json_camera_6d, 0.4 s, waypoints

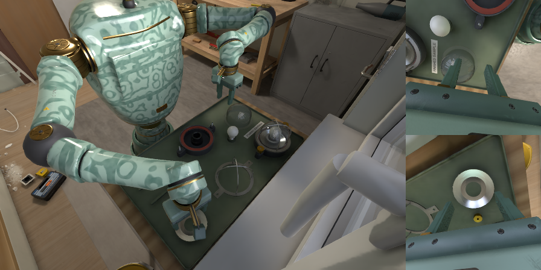R -37 227 560, 0 66 75, -83 42 -37, 80. L 88 -147 800, 0 66 75, -70 -53 47, 45. Base. Camera 649, 0 -66 -75
{"right": {"position": [-0.037, 0.227, 0.560], "rotation": [0.554, 0.625, -0.550, -0.832, 0.416, -0.366], "gripper": 0.080}, "left": {"position": [0.088, -0.147, 0.800], "rotation": [-0.710, 0.528, -0.466, -0.705, -0.532, 0.469], "gripper": 0.045}, "base": [0.000, 0.000, 0.000]}

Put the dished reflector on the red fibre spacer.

{"right": {"position": [-0.036, 0.227, 0.560], "rotation": [0.555, 0.625, -0.549, -0.832, 0.416, -0.367], "gripper": 0.110}, "left": {"position": [0.088, -0.147, 0.800], "rotation": [-0.709, 0.528, -0.466, -0.705, -0.532, 0.469], "gripper": 0.045}, "base": [0.000, 0.000, 0.000]}
